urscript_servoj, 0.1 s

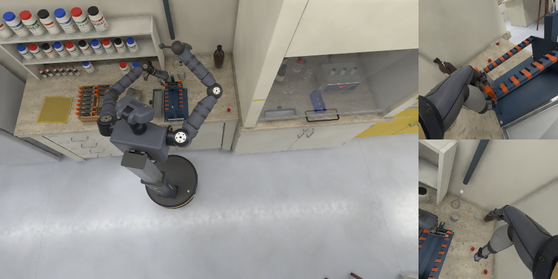R joints 107 28 -69 85 -109 98 -128, 599 -119 478, 0 0 -100, 100 0 0, 96, tips 15 -12 123, 21 106 124, 4 106 125, -13 107 122, -28 104 102. L joints 61 26 -59 71 98 -69 -48, 583 45 146, -11 -19 -98, -16 97 -17, 23, tips 15 -20 124, 15 -73 126, 7 -44 74, -10 -40 66, -21 -39 59. Torso joints 837. Base. Camera -382 -475 1690, 35 7 -93, 18 -98 -1
servoj([1.8597, 0.4937, -1.2127, 1.4846, -1.9011, 1.7175, -2.2320]) # right
rq_move(0) # right
set_thumb([0.015, -0.012, 0.123]) # right
set_index([0.021, 0.106, 0.124]) # right
set_middle([0.004, 0.106, 0.125]) # right
set_ring([-0.013, 0.107, 0.122]) # right
set_little([-0.028, 0.104, 0.102]) # right
servoj([1.0662, 0.4495, -1.0214, 1.2393, 1.7186, -1.2062, -0.8316]) # left
rq_move(194) # left
set_thumb([0.015, -0.020, 0.124]) # left
set_index([0.015, -0.073, 0.126]) # left
set_middle([0.007, -0.044, 0.074]) # left
set_ring([-0.010, -0.040, 0.066]) # left
set_little([-0.021, -0.039, 0.059]) # left
set_torso([0.837])
set_base([0.000, 0.000, 0.0000])

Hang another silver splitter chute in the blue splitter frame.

servoj([1.8597, 0.4944, -1.2125, 1.4857, -1.9008, 1.7176, -2.2316]) # right
servoj([1.0764, 0.4538, -1.0179, 1.2562, 1.7182, -1.2139, -0.8109]) # left
rq_move(183) # left
set_thumb([0.015, -0.018, 0.124]) # left
set_index([0.014, -0.076, 0.126]) # left
set_middle([0.006, -0.044, 0.074]) # left
set_ring([-0.010, -0.040, 0.065]) # left
set_little([-0.021, -0.039, 0.060]) # left
